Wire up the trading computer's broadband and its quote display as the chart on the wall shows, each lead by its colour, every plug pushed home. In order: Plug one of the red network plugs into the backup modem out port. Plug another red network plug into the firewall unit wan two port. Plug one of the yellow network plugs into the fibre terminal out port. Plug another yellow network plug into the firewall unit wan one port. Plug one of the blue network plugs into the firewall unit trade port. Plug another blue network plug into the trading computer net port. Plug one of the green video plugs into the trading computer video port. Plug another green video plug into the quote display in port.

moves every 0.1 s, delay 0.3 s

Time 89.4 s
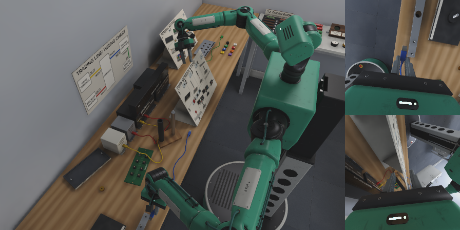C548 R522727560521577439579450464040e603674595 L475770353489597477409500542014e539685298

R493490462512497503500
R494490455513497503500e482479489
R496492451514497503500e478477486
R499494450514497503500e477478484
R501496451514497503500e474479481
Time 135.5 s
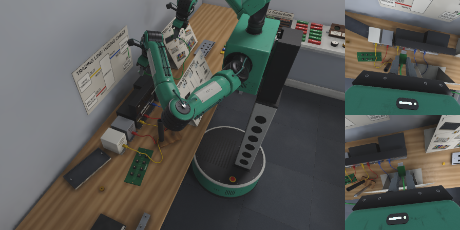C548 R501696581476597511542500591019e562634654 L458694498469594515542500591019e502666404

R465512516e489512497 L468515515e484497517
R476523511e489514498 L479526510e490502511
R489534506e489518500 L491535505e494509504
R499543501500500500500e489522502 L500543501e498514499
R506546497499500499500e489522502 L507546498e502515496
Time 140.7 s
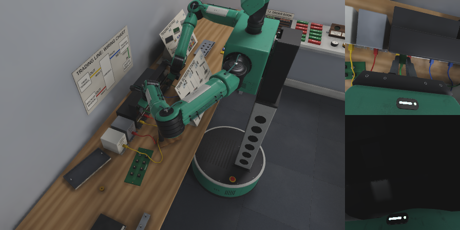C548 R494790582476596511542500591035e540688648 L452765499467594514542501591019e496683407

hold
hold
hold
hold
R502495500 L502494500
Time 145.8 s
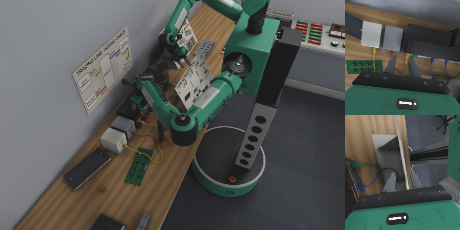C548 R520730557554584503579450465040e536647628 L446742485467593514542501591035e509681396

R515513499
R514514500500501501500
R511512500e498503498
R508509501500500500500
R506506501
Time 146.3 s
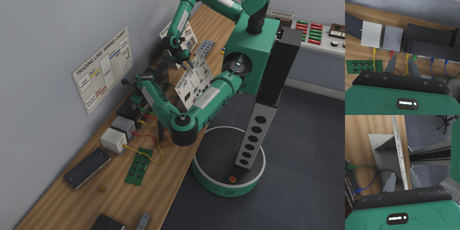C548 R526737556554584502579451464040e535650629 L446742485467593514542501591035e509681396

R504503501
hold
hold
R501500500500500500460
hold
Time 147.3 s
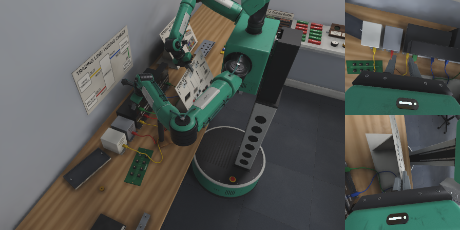C548 R528739556554584503579450464003e535650629 L446742485467593514542501591035e509680396

hold
R500498501
R497497502
R492497504
R487497506
R485498507
R486499506
R491500505
R495500503
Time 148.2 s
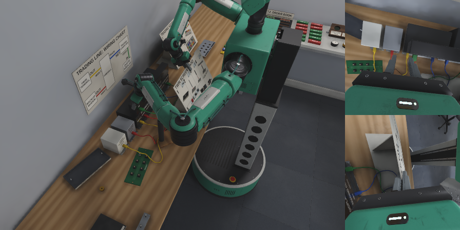C548 R523739559554584503579450465003e535651629 L446742485467593514542501591035e509680396

hold
hold
hold
R502499500500500500537
hold
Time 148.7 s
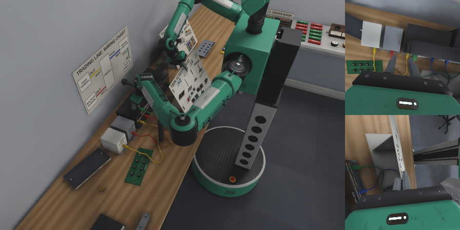C548 R519739560554584503579450464003e534652629 L446742485467593514542501591035e509680396

hold
hold
hold
hold
R500498501
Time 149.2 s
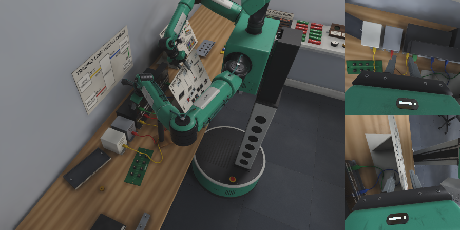C548 R520739560554584503579450464040e534652629 L446742485467593514542501591035e509680396

R498494501
R495488500
R491483499
R489480499e501491494
R488478500
R490481500
R493487500
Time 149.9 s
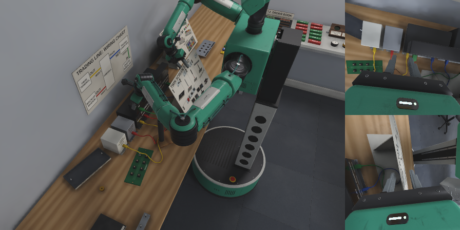C548 R515733560554584503579450464040e535649628 L446742485467593514542501591035e509681396

R497493500
R500497500
hold
R502499501
hold
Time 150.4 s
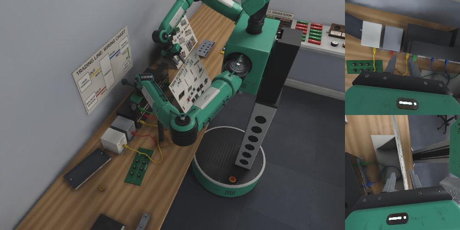C548 R511727559554584503579450465040e535647627 L446742485467593514542501591035e509681396

L501495499
L500489497
L498482495
L497476492
L497475492
L498479493
L499486496
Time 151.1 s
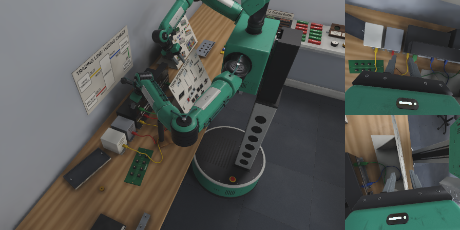C548 R511727559554584503579450464040e535647627 L445736483467593514542501591035e511680395

Le499496502
hold
hold
hold
hold
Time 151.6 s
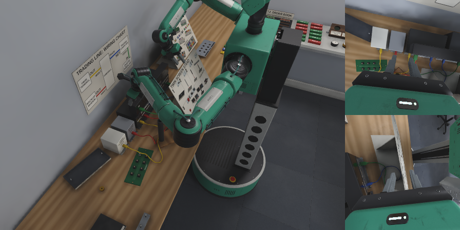C548 R511727559554584503579450464040e535647627 L444730481467593514542501591035e512679394

hold
hold
hold
hold
hold
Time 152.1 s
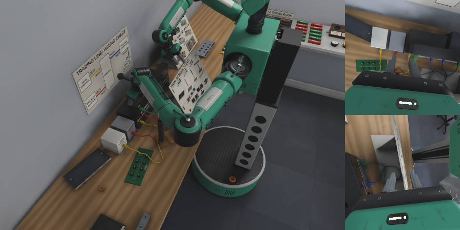C548 R511727559554584503579450464040e535647627 L444730481467593514542501591035e512679394

hold
hold
hold
hold
hold
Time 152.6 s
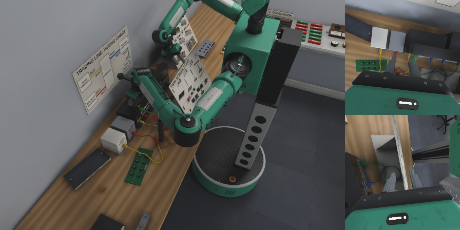C548 R511727559554584503579450464040e535647627 L444730481467593514542501591035e512679394

done
